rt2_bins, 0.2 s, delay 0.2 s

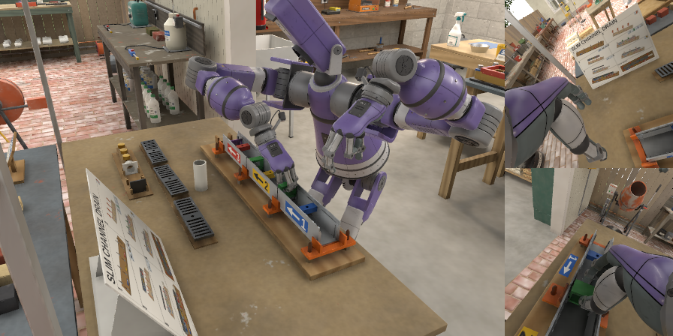R 374 85 118, -22 6 -97, 37 93 -2, 19, tips 15 30 124, 24 63 126, 6 64 125, -10 43 56. L 477 324 318, 0 0 -100, -99 17 0, 78, tips 15 0 124, 24 -93 125, 6 -93 125, -10 -40 66. Base. Camera 1193 735 728, -63 -61 -47, -69 72 0

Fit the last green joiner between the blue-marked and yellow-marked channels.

0 128 128 124 128 128 128 245 128 128 128 128 128 128 128 128 128 128 128 128 128 128 128 128 128 128 46 128 128 128 128 128 128 128 128 128 128 128 128 128 128 128
